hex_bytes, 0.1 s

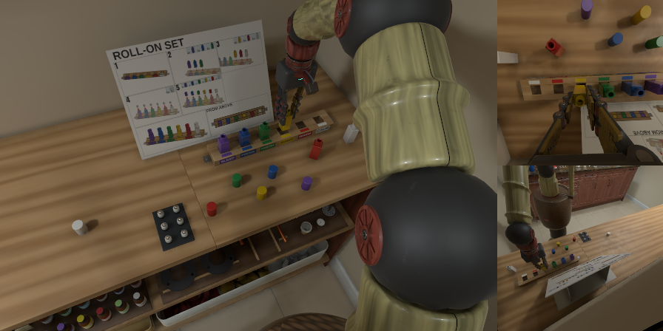R 151 701 672, 0 100 -1, -92 -1 -40, 25. Base. Camera 796, 5 82 57, 100 -6 0

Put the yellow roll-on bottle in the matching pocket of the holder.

801803805800800800E2A800800800
